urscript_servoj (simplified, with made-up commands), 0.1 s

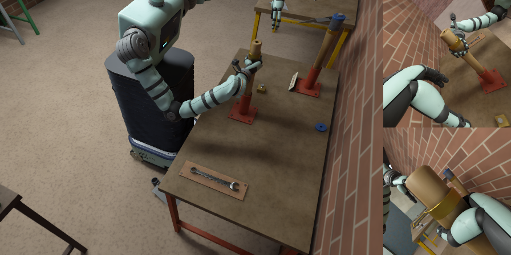R joints 44 14 -8 99 110 -73 61, 505 25 995, -47 88 0, 88 47 0, 3, tips 13 30 101, 17 51 102, 5 40 101. L joints 82 67 -33 93 138 -103 9, 540 199 1066, 0 0 -100, -34 94 0, 75, tips 13 5 105, 18 -83 105, 3 -83 106. Torso joints 173. Base. Camera 680 -907 1657, -28 56 -78, 91 42 -3
right: servoj([0.7620, 0.2431, -0.1452, 1.7347, 1.9252, -1.2689, 1.0687])
right: rq_move(247)
right: set_thumb([0.013, 0.030, 0.101])
right: set_index([0.017, 0.051, 0.102])
right: set_middle([0.005, 0.040, 0.101])
left: servoj([1.4248, 1.1634, -0.5824, 1.6202, 2.4147, -1.7988, 0.1657])
left: rq_move(18)
left: set_thumb([0.013, 0.005, 0.105])
left: set_index([0.018, -0.083, 0.105])
left: set_middle([0.003, -0.083, 0.106])
set_torso([0.173])
set_base([0.000, 0.000, 0.0000])

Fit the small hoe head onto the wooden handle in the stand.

right: servoj([0.8137, 0.2760, -0.1498, 1.7689, 1.9126, -1.2535, 1.1498])
right: rq_move(255)
right: set_thumb([0.017, 0.059, 0.087])
right: set_index([0.017, 0.038, 0.098])
right: set_middle([0.004, 0.036, 0.100])
left: servoj([1.4230, 1.1641, -0.5818, 1.6223, 2.4140, -1.7975, 0.1657])
set_base([0.000, 0.000, -0.0002])
